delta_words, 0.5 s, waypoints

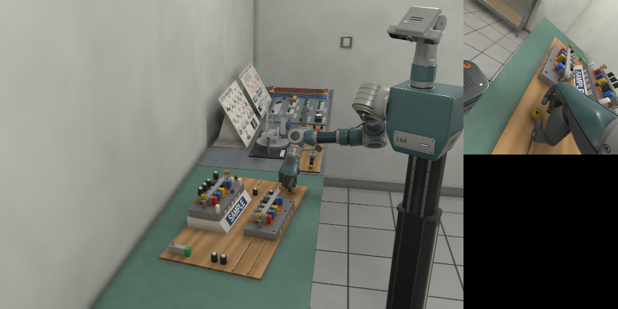R 246 930 1875, 1 100 0, -38 1 -93, 18, tips 16 24 107, 17 70 107, 6 43 74, -10 40 66, -22 39 59. Base. Camera 959, 0 38 93, 100 1 0

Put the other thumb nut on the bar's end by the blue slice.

R right 1 down 19 away 1 open 1t500500500i500500500m500500500r500500500l501500499 B500500500
